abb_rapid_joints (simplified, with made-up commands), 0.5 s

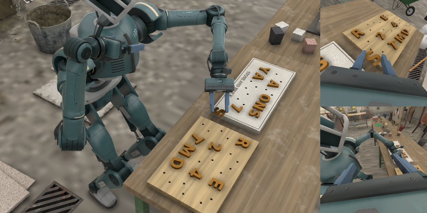R joints 78 44 -4 114 -50 93 -5, 279 -164 375, 2 93 -38, 99 4 13, 110. L joints 92 48 -94 108 -99 33 11, 541 57 59, 48 -66 -58, -81 -59 0, 44. Torso joints 299. Base. Camera 947 -882 1020, -43 58 -69, 80 60 1
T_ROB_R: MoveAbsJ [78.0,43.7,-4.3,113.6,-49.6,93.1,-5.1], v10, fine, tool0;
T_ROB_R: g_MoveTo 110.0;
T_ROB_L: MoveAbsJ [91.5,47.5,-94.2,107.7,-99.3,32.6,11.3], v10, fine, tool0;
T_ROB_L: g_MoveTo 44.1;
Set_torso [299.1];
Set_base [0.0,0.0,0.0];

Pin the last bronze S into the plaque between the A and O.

T_ROB_L: MoveAbsJ [85.3,58.5,-85.9,95.6,-70.3,38.9,-27.7], v300, fine, tool0;
T_ROB_L: g_MoveTo 34.4;
Set_base [0.0,-0.1,0.0];
